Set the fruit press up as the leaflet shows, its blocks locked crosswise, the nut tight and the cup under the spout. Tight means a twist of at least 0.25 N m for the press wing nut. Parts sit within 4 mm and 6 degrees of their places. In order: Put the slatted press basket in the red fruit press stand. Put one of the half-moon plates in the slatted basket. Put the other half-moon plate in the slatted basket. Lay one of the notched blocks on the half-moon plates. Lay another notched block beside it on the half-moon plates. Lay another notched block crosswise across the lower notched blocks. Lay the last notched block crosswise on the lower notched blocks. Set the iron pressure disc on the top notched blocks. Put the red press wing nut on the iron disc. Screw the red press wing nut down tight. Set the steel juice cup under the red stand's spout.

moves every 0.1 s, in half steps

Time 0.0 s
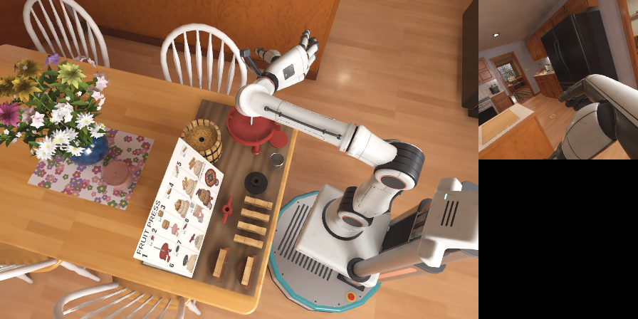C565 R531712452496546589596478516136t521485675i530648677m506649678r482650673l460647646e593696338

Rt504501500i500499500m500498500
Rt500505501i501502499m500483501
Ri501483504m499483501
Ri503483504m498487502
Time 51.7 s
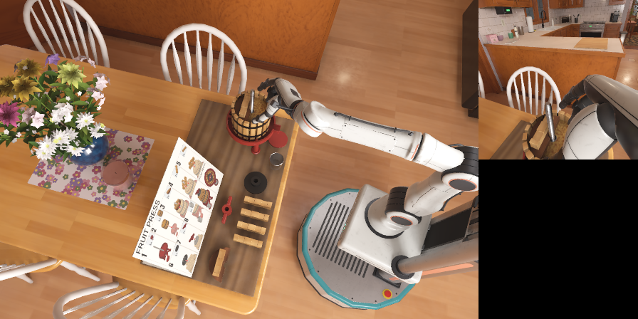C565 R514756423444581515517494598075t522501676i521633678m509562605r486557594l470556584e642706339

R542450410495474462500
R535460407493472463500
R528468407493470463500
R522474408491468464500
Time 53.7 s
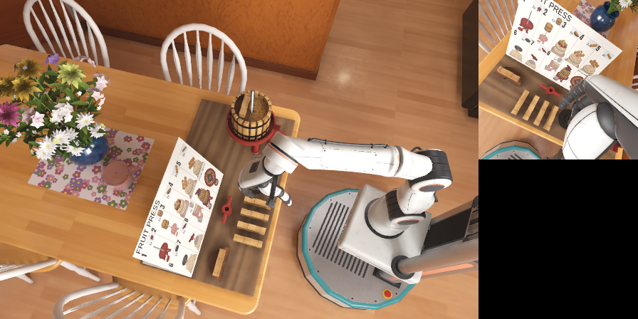C565 R514755335541589482416545530075t522501676i521632678m509562605r486557594l470556584e619709339

R463528443482458496500
R463530445483460498500
R461532446484460500500
R460534449482460501500
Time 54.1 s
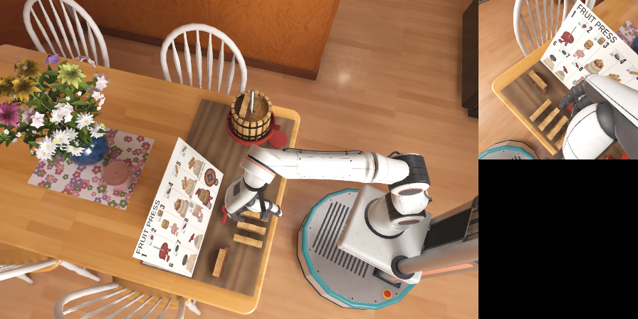C565 R507761325548586485413549501075t522501676i521632678m509562605r486557594l470556584e606714339

R458536453481460504500
R457538455482460505500
R458540457482460505500
R456544458481460506500
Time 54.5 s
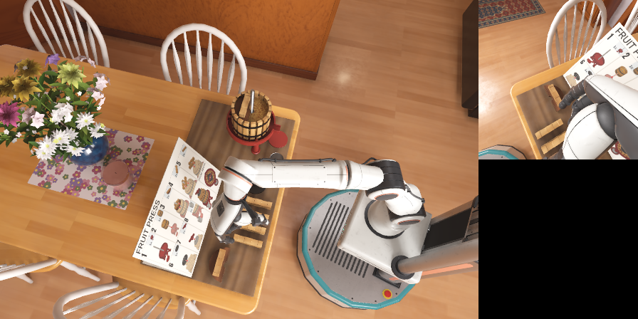C565 R498769315551586491417546468075t522501676i521632678m509562605r486557594l470556584e593721338

R455546461480460509500
R455546464480460509500
R455550464481462511500
R455554468479462512500
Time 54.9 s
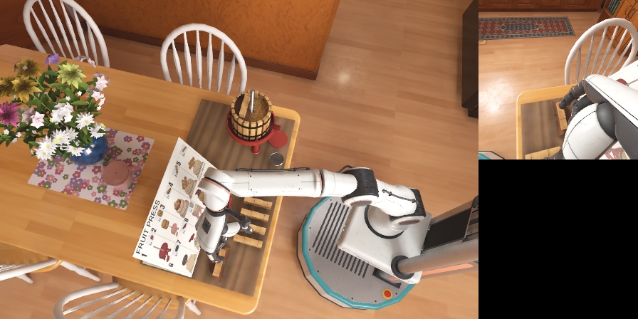C565 R486781305547588495432533435075t522501676i521632678m509562605r486557594l470556584e579732337

R457556471479462512500
R459560475479464512500
R461564476478464514500
R464570481477464517500
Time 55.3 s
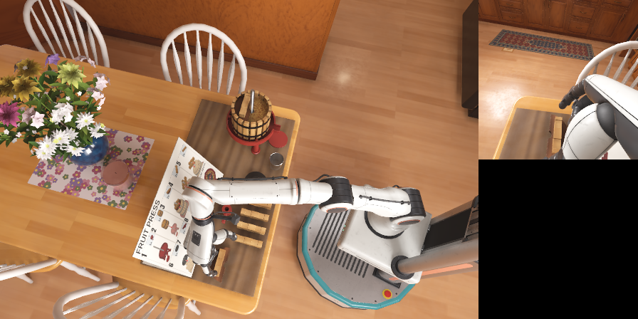C565 R476794300540591494451515414075t522501676i521632678m509562605r486557594l470556584e566749337

R473576485477466515500
R480578488478470514500
R492566493485478511500
R501548497490486508500
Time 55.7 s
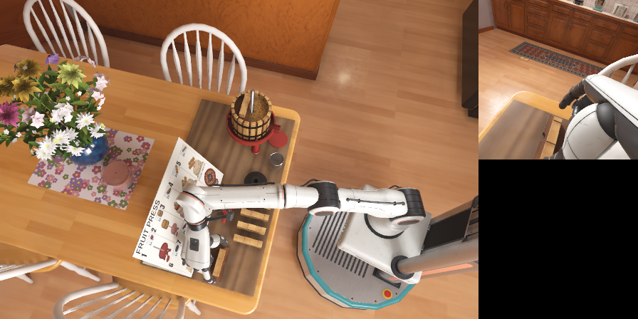C565 R473810297533594489470500405075t522501676i521632678m509562605r486557594l470556584e560761338

R504522500
hold
hold
hold
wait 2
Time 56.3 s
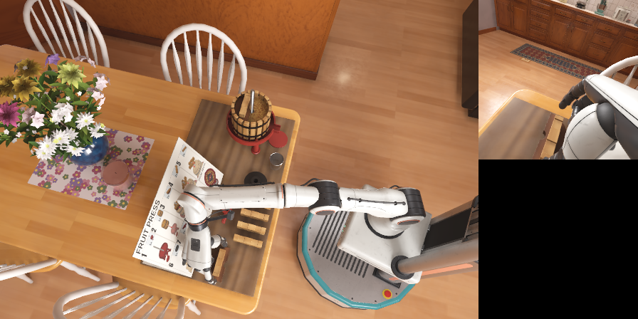C565 R473812297533594488471498404075t522501676i521632678m509562605r486557594l470556584e560760338

R498508505
R496516509
R499522507
R503518501
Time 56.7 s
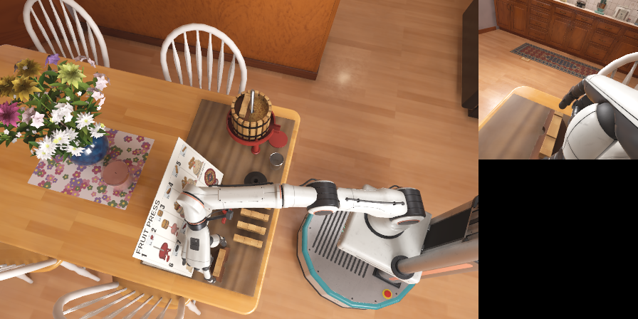C565 R472814298533594489471499404075t522501676i521632678m509562605r486557594l470556584e559762339

R504512500
hold
hold
hold
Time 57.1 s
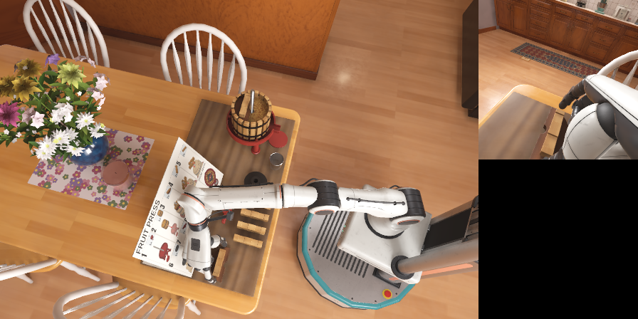C565 R472817298533594488471498404075t522501676i521632678m509562605r486557594l470556584e560761339

Rt500504500i500497500
Rt500510500i500492500
Rt500513500i500488500
Rt500513500i500488500
Rt500501500i500499500
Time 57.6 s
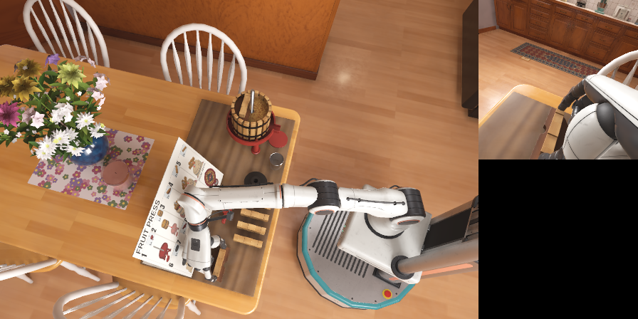C565 R472817298533594488471498404061t522510676i521624678m509562605r486557594l470556584e560761339

Rt500507500i500493500m500500498r500501497l500500498
Rt500515500i501486500m500499495r500500496l500500496
Rt500519500i501482500r500500496l501501496
R503494501m500500495r500500496l501501496
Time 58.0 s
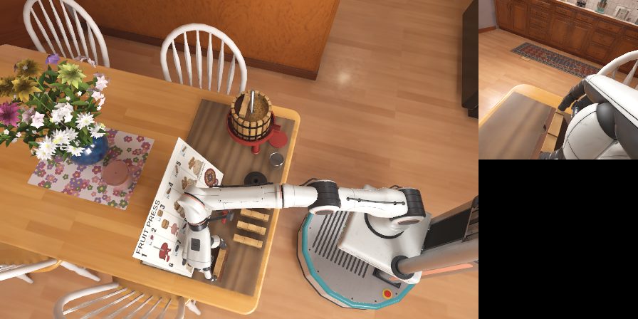C565 R472817298533594489471499404059t521511677i521623678m509561600r486557590l470556580e560761339

R503480501t501521499i502479499m500500495r500500496l501501496
R504460503501506502500i501479499r500500496
R507432512501518502500m500500496r500501496l500501497
R513406523498528501500m500500496r499501496l500501497
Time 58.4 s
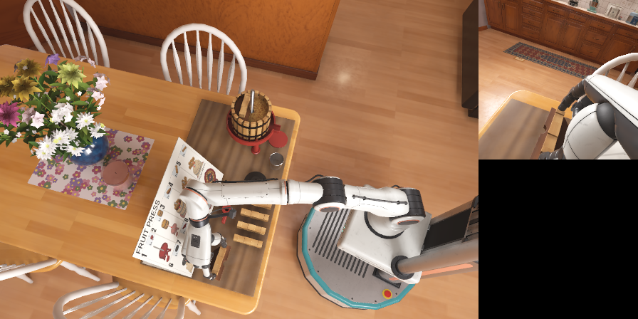C565 R472806299531594486462499407059t521512677i521623678m509562595r486557584l470557576e563755339

R517394539498534501500
R523392549501538502500m500501496r499501497l500501497
R528396558501540502500
R531402563500540500500
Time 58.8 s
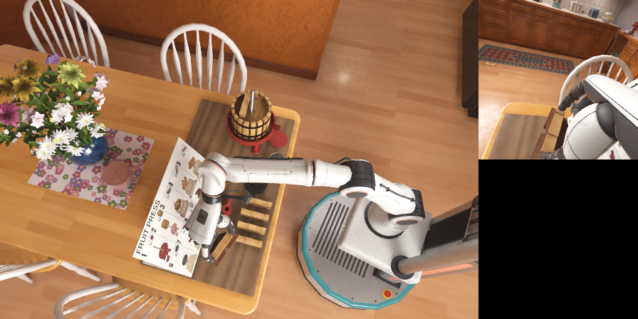C565 R477784310525594477437498422060t521512677i521623678m509563590r486558581l469559573e578733344

R533408568500540500500m500501498r500502498l500501499
R533414568501540502500
R536420569501540502500
R538424573502540499500
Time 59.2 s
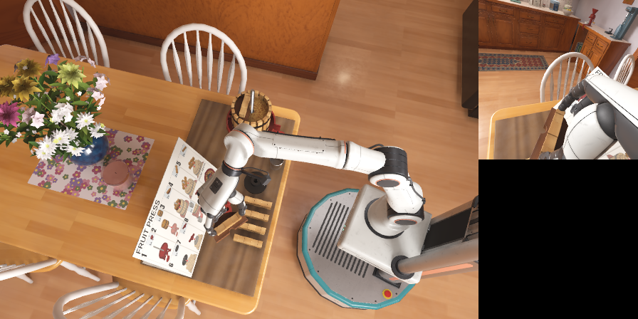C565 R482768323518594471418498443060t521512677i521623678m509564589r486560580l469560572e597719347

R537428575502540499500
R536434574503540501500
R538438573502540499500
R541440573502540499500
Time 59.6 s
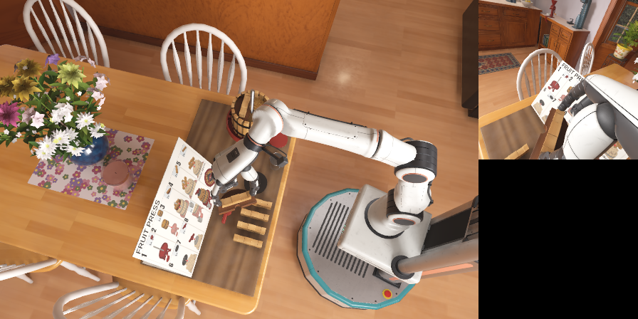C565 R490752341507594466403498475060t521512677i521623678m509564589r486560580l469560572e613712347

R539446574502538499500
R539452574503538501500
R539456574502540499500
R541458573502540499500
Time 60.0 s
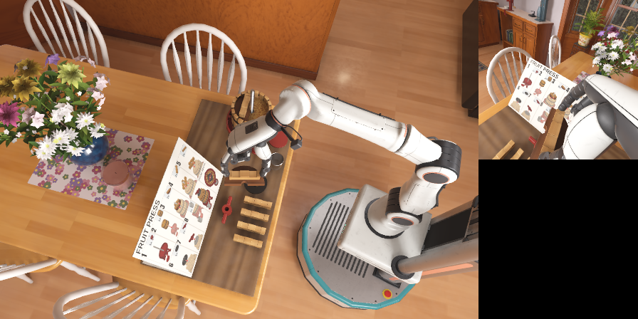C565 R497743355497594465400498502060t521512677i521623678m509564589r486560580l469560572e626708345

R538462573502540499500
R537466571503540498500
R537472571503540498500
R536474569502540499500
